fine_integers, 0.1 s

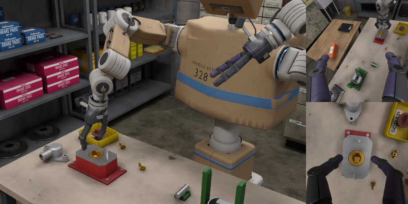R 477 -220 912, 1 -26 -97, -98 -22 5, 64, tips 0 -41 146, 0 40 146. L 379 191 1219, 58 -52 -62, -76 -62 -20, 126, tips 0 75 146, 0 -74 147. Base. Camera 1113 687 1526, -66 -64 -40, -70 71 1
47719,-22042,91199,22902,-18276,2480,6437,0,-4074,14580,0,4023,14645,37859,19070,121878,23442,-12593,12469,12610,0,7457,14601,0,-7406,14654,0,0,0

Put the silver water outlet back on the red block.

48662,-25613,91977,25505,-15567,3017,6589,0,-4126,14580,0,4134,14628,37874,19012,121880,23455,-12595,12457,12610,0,7457,14601,0,-7406,14654,9,6,1
